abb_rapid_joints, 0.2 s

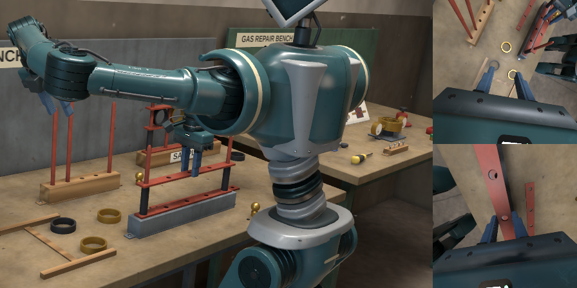R joints 82 16 -100 113 -102 82 8, 328 -2 148, 0 -1 -100, 100 0 0, 30. L joints 105 70 -99 89 -59 87 -54, 457 339 324, -2 -46 -89, -96 -24 14, 44. Torso joints 435. Base. Camera -726 1133 700, 62 -73 -29, -73 -67 12
T_ROB_R: MoveAbsJ [82.0,16.3,-100.1,112.7,-102.0,82.1,8.0], vmax, fine, tool0;
T_ROB_R: g_MoveTo 29.9;
T_ROB_L: MoveAbsJ [104.8,69.8,-98.7,89.0,-59.0,87.2,-54.5], vmax, fine, tool0;
T_ROB_L: g_MoveTo 44.2;
Set_torso [434.5];
Set_base [0.0,0.0,0.0];

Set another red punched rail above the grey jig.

T_ROB_R: g_MoveTo 45.9;
Set_base [-0.2,-0.1,0.0];
